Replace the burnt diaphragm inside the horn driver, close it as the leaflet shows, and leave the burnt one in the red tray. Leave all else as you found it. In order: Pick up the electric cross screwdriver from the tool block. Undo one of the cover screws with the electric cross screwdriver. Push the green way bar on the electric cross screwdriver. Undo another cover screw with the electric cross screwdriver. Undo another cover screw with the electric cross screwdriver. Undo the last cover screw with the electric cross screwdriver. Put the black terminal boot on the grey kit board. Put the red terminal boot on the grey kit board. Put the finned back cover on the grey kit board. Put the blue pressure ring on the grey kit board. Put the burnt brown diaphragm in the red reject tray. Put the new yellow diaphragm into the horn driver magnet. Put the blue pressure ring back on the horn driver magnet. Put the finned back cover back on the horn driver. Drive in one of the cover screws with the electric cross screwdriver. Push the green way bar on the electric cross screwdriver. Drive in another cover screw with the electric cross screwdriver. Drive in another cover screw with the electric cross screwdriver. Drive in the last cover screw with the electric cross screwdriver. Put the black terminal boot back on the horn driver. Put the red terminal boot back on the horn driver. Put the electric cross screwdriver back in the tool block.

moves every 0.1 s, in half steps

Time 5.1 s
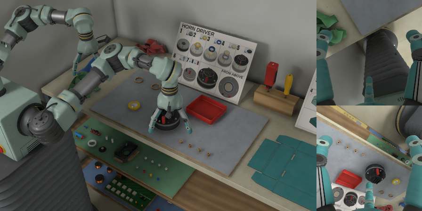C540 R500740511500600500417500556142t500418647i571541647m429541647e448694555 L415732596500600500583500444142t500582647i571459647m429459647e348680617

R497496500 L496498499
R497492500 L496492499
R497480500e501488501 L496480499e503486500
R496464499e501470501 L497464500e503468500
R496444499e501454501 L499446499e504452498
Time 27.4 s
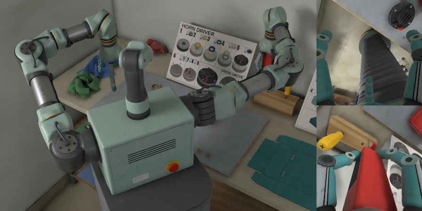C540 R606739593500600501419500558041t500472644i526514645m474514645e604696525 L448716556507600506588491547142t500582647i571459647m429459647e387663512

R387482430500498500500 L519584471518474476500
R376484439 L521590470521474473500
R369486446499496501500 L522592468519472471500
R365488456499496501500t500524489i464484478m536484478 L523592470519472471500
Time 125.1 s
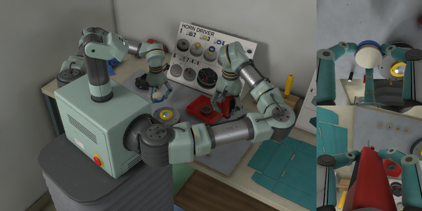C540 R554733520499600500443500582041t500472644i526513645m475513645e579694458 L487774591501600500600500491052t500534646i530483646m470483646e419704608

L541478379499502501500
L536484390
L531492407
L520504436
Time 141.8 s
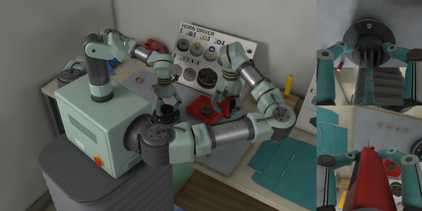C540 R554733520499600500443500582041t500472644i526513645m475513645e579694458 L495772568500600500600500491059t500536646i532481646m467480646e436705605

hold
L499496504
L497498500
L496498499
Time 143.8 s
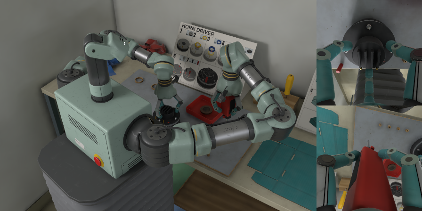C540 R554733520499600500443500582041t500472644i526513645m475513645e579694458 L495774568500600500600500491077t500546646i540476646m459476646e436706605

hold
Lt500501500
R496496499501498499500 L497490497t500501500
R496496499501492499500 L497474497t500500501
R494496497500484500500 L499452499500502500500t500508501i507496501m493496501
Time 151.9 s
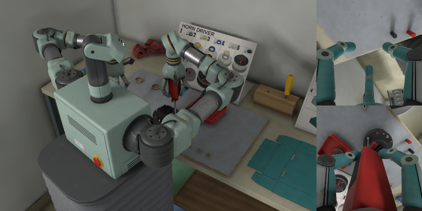C540 R505743561499600500410499544041t500472644i526513645m475513645e550698508 L440760593499600500588500452060t500538646i533481646m467481646e370697598

L501496496
hold
hold
R500502497
R500510497
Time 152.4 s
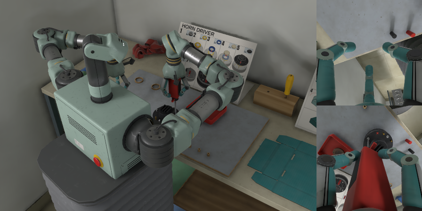C540 R505743561499600500410499544041t500472644i526513645m475513645e550698508 L440760592499600500588500452060t500538646i533481646m467481646e370697598

R500514497
R500512497
R500510497
R501510496
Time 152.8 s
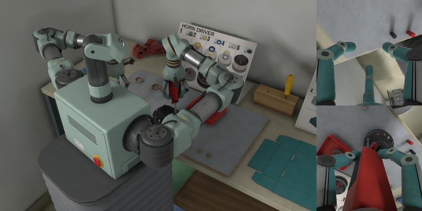C540 R505746561499600500410499544041t500472644i526513645m475513645e550700508 L440760593499600500588500452060t500538646i533481646m467481646e370697598

R501510496
R500510497
R498510496
R500512497
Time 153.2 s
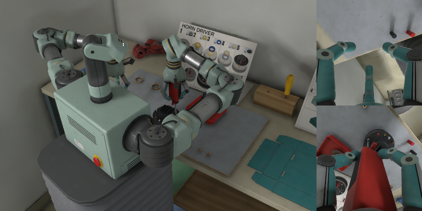C540 R505747561499600501410499544041t500472644i526513645m475513645e550701508 L440760592499600500588500452060t500538646i533481646m467481646e370697598

R500514497
hold
hold
hold
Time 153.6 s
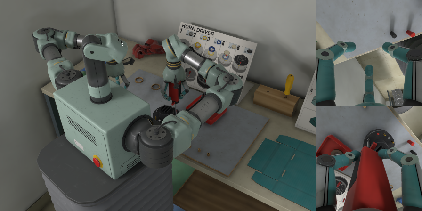C540 R505747561499600501410499544041t500472644i526513645m475513645e550701508 L440760592499600500588500452060t500538646i533481646m467481646e370697598

hold
Rt500526487i466483480
hold
R501514496
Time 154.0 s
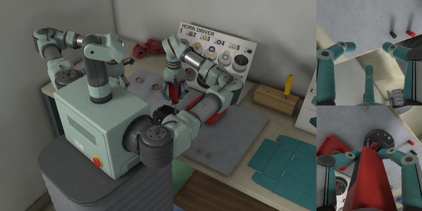C540 R505747561499600500410499544041t500472644i526513645m475513645e550701508 L440760592499600500588500452060t500538646i533481646m467481646e370697598

hold
hold
R498514496
hold
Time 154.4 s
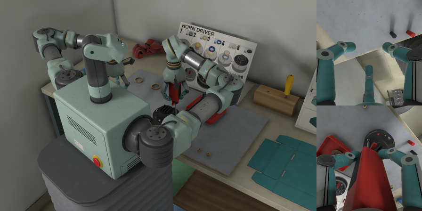C540 R505748561499600500410499544041t500472644i526513645m475513645e550701508 L440760592499600500588500452060t500538646i533481646m467481646e370697598

hold
hold
R500514497
hold
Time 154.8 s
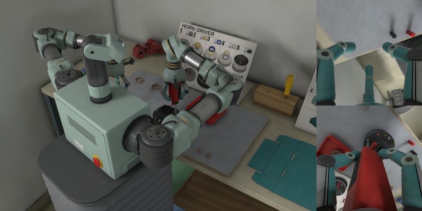C540 R505748561500600500410499544041t500472644i526513645m475513645e550701508 L440760592499600500588500452060t500538646i533481646m467481646e370697598

hold
hold
hold
R498514496
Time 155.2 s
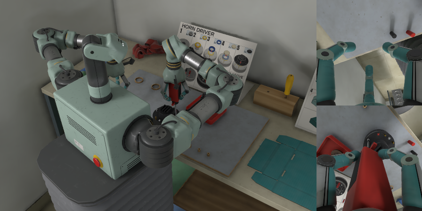C540 R505748561499600500410499544041t500472644i526513645m475513645e550702508 L440760592499600500588500452060t500538646i533481646m467481646e370697598

hold
hold
R501514496
hold
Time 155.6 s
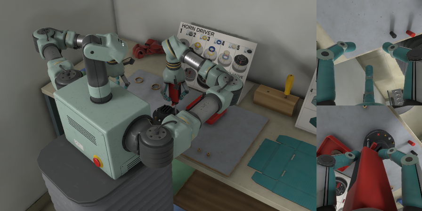C540 R505748561500600500410499544041t500472644i526513645m475513645e550702508 L440760592499600500588500452060t500538646i533481646m467481646e370697598

hold
hold
hold
hold
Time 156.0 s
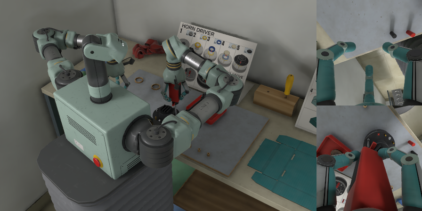C540 R505748561499600501410499544041t500472644i528511645m477515645e550702508 L440760592499600500588500452060t500538646i533481646m467481646e370697598

Ri463486480m530479481
Rm527477481
Ri459491480m524475482
hold
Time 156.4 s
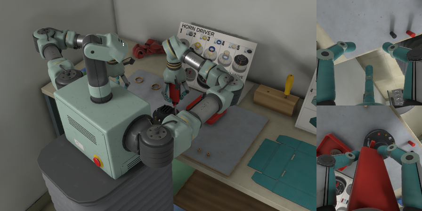C540 R505748562499600501409499542041t500472644i531508645m480517644e550702508 L440760592499600500588500452060t500538646i533481646m467481646e370697598

Ri458493480m523474482
hold
hold
R497510494499490501500t501525488i457494479m523476482
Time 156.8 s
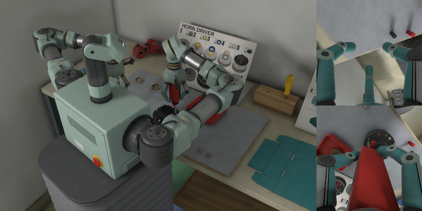C540 R505748561500600501409499542040t500473644i530509645m479514644e550702508 L440760592499600500588500452060t500538646i533481646m467481646e370697598

R497508494499474501500
R500502494499460501500
R500496494500458500500
R500494497500470500500t501524488i460489478m528479481
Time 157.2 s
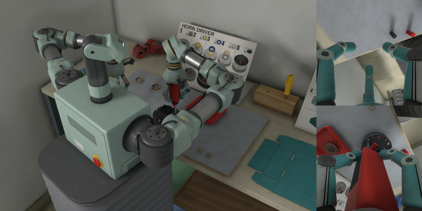C540 R505748561499600500402499520040t500473644i525515645m473510645e551700508 L440760592499600500588500452060t500538646i533481646m467481646e370697598

Rt501524488i463486479m531480480
Rt501524488i465485480m533482480
hold
Rt501524488i467484480m534484480
hold
R500494497t501524488i467483480m535485479
R498492496
R498488496
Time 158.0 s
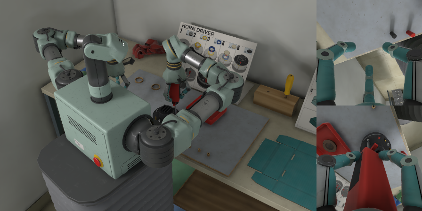C540 R505748561499600500401499516040t500473644i524516645m473510645e551699508 L440760593499600500588500452060t500538646i533481646m467481646e370697598

R498484496t501524488i467482479m536486479
R500474497
R500462497
R500450497t501524488i467481479m536487479
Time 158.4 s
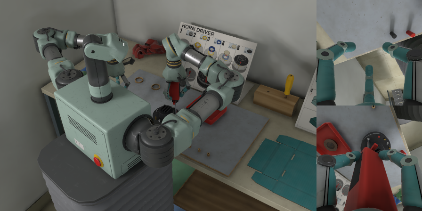C540 R505745561499600500401499516040t500473644i524515645m473510645e551697508 L440760592499600500588500452060t500538646i533481646m467481646e370697598

R498432496
R487420505500506500500
R468416519500514500500
R441430538500520500500i467480479m536488480
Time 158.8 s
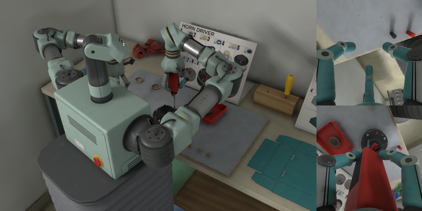C540 R503734562499600500402499520040t500473644i524515645m473510645e548688509 L440760592499600500588500452060t500538646i533481646m467481646e370697598

R419454553500524500500
R412492557500524500500
R418528554501524499500
R437552542501522499500e433548544
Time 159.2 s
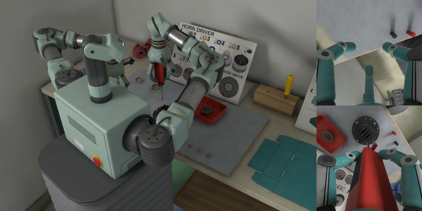C540 R489730572499600500406499533040t500473644i525514645m474511645e534685519 L440760593499600500588500452060t500538646i533481646m467481646e370697598

R461564526503520500500t500523489i466480478m536488479
R480558512501516501500
R490546502501512501500
R494528497
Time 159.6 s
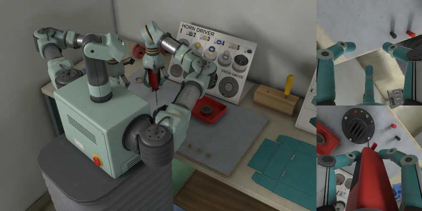C540 R484741576499600500410499543040t500473644i526514645m474512645e529694522 L440760593499600500588500452060t500538646i533481646m467481646e371697598

hold
hold
Rm536489480
hold
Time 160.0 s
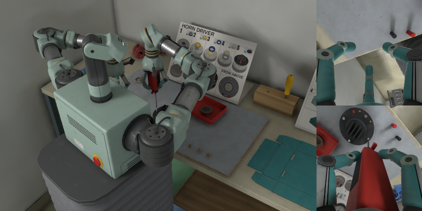C540 R484743576499600500410499544040t500473644i526514645m475512645e529696522 L440760592499600500588500452060t500538646i533481646m467481646e370697598

hold
hold
R503502497501500501500
R506508497503500503500
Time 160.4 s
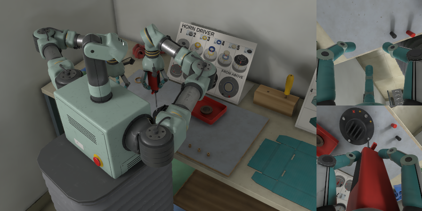C540 R484743576499600500410499544040t500474644i526513645m475513645e529696522 L440760593499600500588500452060t500538646i533481646m467481646e370697598

R504510496
R503510494i464480476
R501510496
R501512496
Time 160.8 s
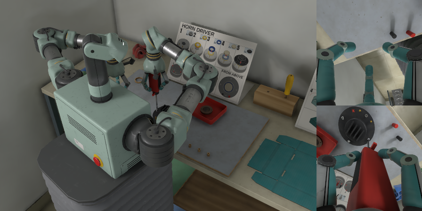C540 R484746576498600501410497544040t500474644i526513645m475513645e530699522 L440760593499600500588500452060t500538646i533481646m467481646e370697598

R500510497
R500510497
R500510497
R501514496
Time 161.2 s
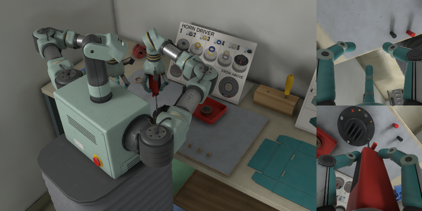C540 R484747576498600502410497544040t500474644i527513645m475513645e530700522 L440760592499600500588500452060t500538646i533481646m467481646e370697598

hold
Rt500522490i463481476
hold
hold
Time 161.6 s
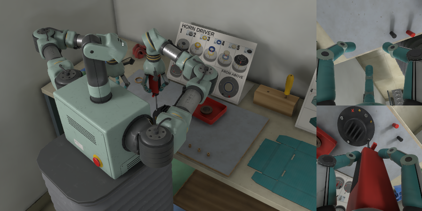C540 R484747576498600502410497544040t500474644i527513645m475513645e530700522 L440760592499600500588500452060t500538646i533481646m467481646e371697598

R500514497
hold
hold
hold
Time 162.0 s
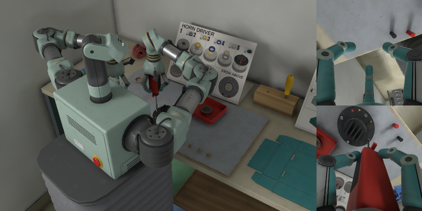C540 R484747576498600502410497544040t500474644i527513645m475513645e530700522 L440760592499600500588500452060t500538646i533481646m467481646e371697598

R501514496
hold
R501514496
hold
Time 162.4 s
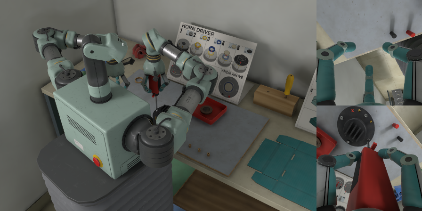C540 R484748576498600502410497543040t500474644i527513645m475513645e530700522 L440760592499600500588500452060t500538646i533481646m467481646e371697598

hold
hold
R501514499
Rt501521491i463482476
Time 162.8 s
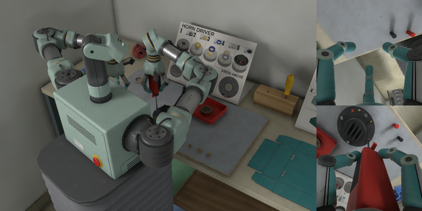C540 R484748576498600502410497544040t500474644i527513645m475513645e530700522 L440760592499600500588500452060t500538646i533481646m467481646e371697598

R501514496
R501514496
hold
hold
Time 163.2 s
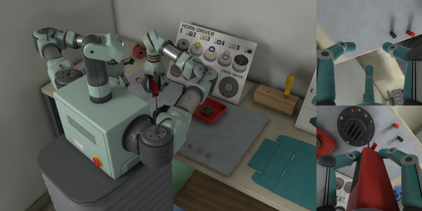C540 R484748576498600502410497543040t500474644i527513645m475513645e530700522 L440760592499600500588500452060t500538646i533481646m467481646e371697598

R500514497
hold
R500514497
hold
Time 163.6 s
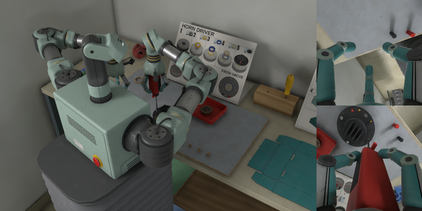C540 R484748576498600502410497543040t500474644i527513645m476513645e530701522 L440760592499600500588500452060t500538646i533481646m467481646e371697598

Rt500523489i465482479m533482479
R501512496
Ri461487479m528479480
hold
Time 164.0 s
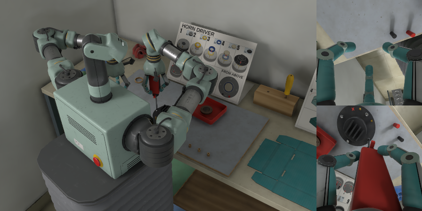C540 R484748577498600502409497542040t500474644i531508645m480516644e530701522 L440760593499600500588500452060t500538646i533481646m467481646e370697598

Ri458491479m525477481
hold
R500512494499496501500i458492478m524476481
R500510494499482501500
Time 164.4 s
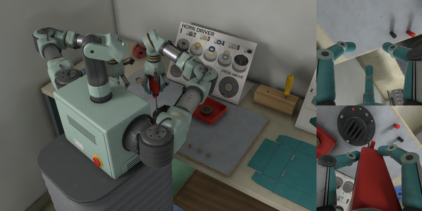C540 R484748577498600502409497540040t500474644i531509645m480515645e530701522 L440760592499600500588500452060t500538646i533481646m467481646e370697598

R500506494497468500500
R501498496497460500500i458492478m525476481
R501494496499464501500
R501494496500478500500i461487478m529479480
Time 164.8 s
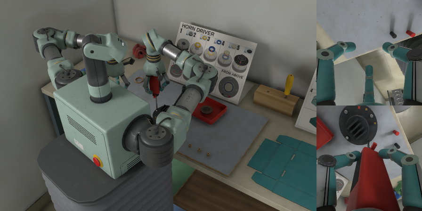C540 R484748576497600500402497520040t500474644i526514645m475511645e530699522 L440760592499600500588500452060t500538646i533481646m467481646e370697598

Ri463485479m532481479
hold
Ri466484479m534483479
hold
R500496497500500500500
R500496497500492500500
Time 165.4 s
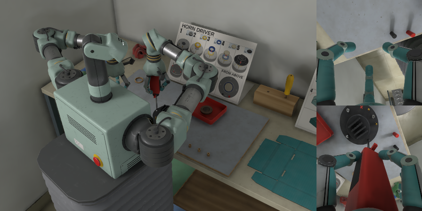C540 R484748576497600500401497516040t500474644i525515645m473510645e530698522 L440760593499600500588500452060t500538646i533481646m467481646e370697598

R500496497500484500500i466483480m535484479
R500496497500478500500
R500494497500476500500i467482480m535485479
hold
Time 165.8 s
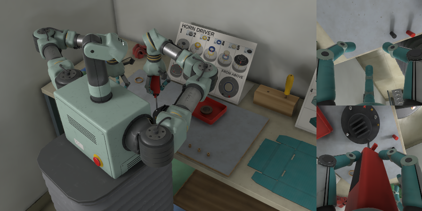C540 R484748576497600500400497505040t500474644i525515645m473510645e530697522 L440760592499600500588500452060t500538646i533481646m467481646e370697598

R500490497
R500486497501496499500m535486479
R498482496i467481480m536486479
R500472494
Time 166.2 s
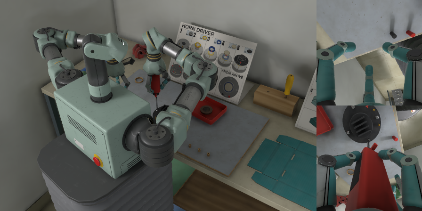C540 R484747576498600500400498501040t500474644i525514645m474511645e530696522 L440760593499600500588500452060t500538646i533481646m467481646e370697598

R500458494500504500500
R500436492501512501500
R501420484501524501500
R506414459500534500500
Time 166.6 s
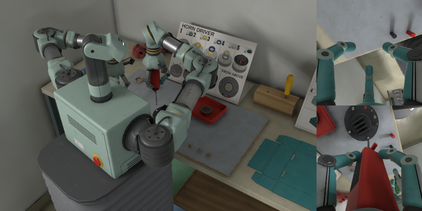C540 R484738575497600500400497507040t500474644i526514645m474511645e530690521 L440760593499600500588500452060t500538646i533481646m467481646e370697598

R510422432500540500500i467481479m536487479
R515466412500542500500e554510469
R515514409500542500500
R513552429500538500500
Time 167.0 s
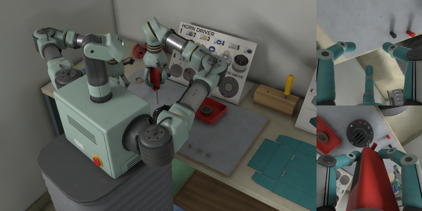C540 R486731563498600501405497530040t500474644i526513645m475512645e539689516 L440760592499600500588500452060t500538646i533481646m467481646e370697598

R506566456499532501500
R501558479499524501500
R498542490500516500500 L499498499
R500520494
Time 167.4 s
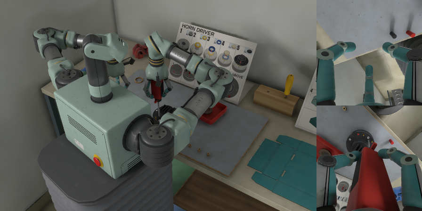C540 R487742558497600502411497546040t500474644i526513645m475512645e542700515 L440760593499600500588500452060t500538646i533481646m467481646e370697598

hold
R501500496
hold
R500496497
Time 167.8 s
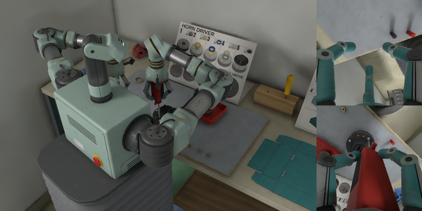C540 R487743558498600502412497547040t500474644i526513645m475512645e542701514 L440760593499600500588500452060t500538646i533481646m467481646e370697598

hold
R499498499
R499504499499500501500
R499510499
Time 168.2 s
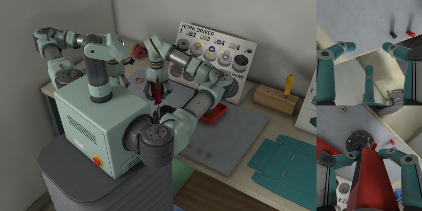C540 R487744558497600501412497547040t500474644i526513645m475512645e542701514 L440760593499600500588500452060t500538646i533481646m467481646e370697598

R500510497
R500510497
R500510497
R500512497
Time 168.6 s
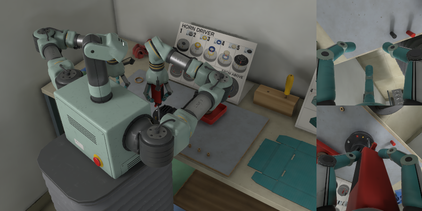C540 R487747558497600501412497547040t500474644i526513645m475512645e542703514 L440760593499600500588500452060t500538646i533481646m467481646e370697598

R500510497
R501510496
R500512497
R500514497
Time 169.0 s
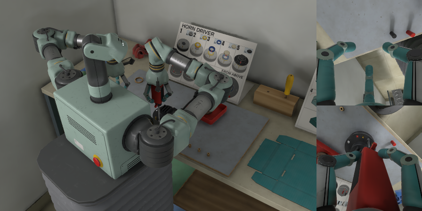C540 R487747558497600501412497547040t500474644i527513645m475512645e542704514 L440760592499600500588500452060t500538646i533481646m467481646e370697598

R500514497m535487479
hold
hold
hold
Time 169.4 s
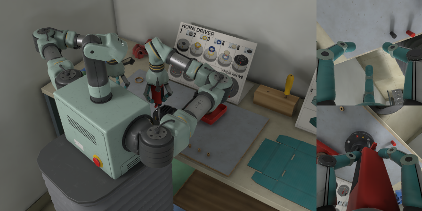C540 R487747558497600501412497547039t500474644i527513645m476512645e542704514 L440760592499600500588500452060t500538646i533481646m467481646e370697598

hold
R498514496
hold
hold
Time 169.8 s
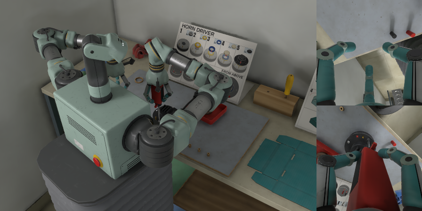C540 R487748558497600501412497547039t500474644i527512645m476512645e542704514 L440760592499600500588500452060t500538646i533481646m467481646e370697598

R500514497
hold
hold
R500514494500500500500
